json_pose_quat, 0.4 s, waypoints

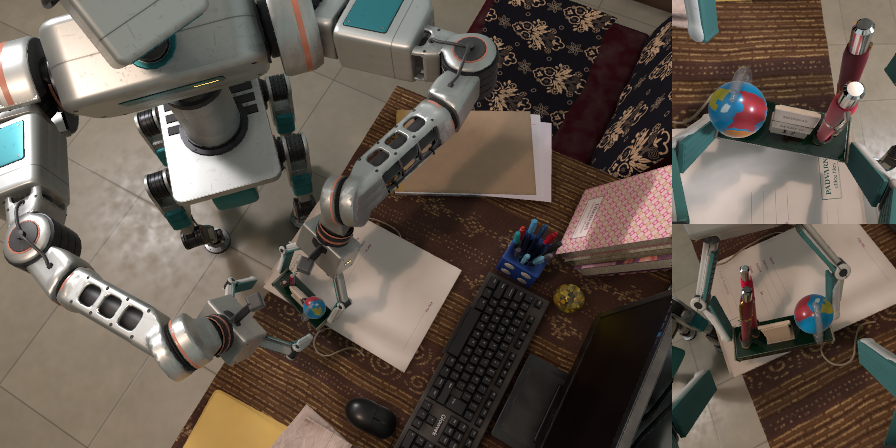R 691 96 123, -28 50 -82, 87 49 0, 144. L 658 151 76, 25 -44 -86, -87 -49 0, 132. Camera 990 211 1169, -39 3 -92, 26 96 -8
{"right": {"position": [0.691, 0.096, 0.123], "rotation": [0.259, -0.481, -0.824, -0.151], "gripper": 0.144}, "left": {"position": [0.658, 0.151, 0.076], "rotation": [0.130, 0.834, -0.486, 0.225], "gripper": 0.132}}

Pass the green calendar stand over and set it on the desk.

{"right": {"position": [0.674, 0.125, 0.075]}, "left": {"position": [0.659, 0.151, 0.076], "rotation": [0.130, 0.834, -0.486, 0.226], "gripper": 0.119}}
